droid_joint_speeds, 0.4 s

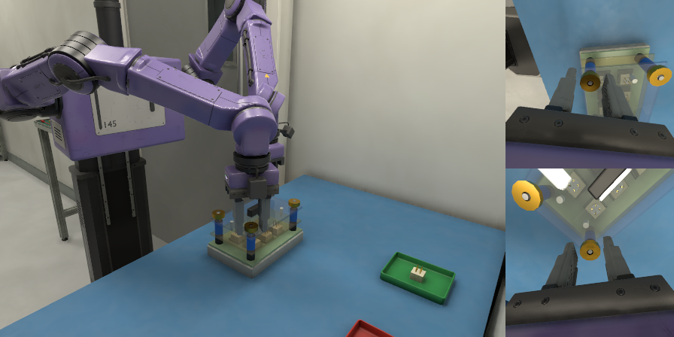R joints 113 -13 38 50 -9 -82 89, 593 30 110, 0 0 -100, 43 90 0, 39. L joints 145 11 19 108 -15 -51 -51, 477 171 111, -1 0 -100, 99 -12 -1, 39. Torso joints 690. Base. Camera 1048 -372 457, -70 62 -35, 66 75 1

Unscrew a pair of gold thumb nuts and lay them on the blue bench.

[0.10, -0.12, -0.27, 0.03, 0.32, 0.10, 1.45, 1.00, -0.16, 0.36, 0.28, 0.01, -0.47, -0.24, -1.18, 1.00, 0.000, 0.000, 0.000, 0.000]
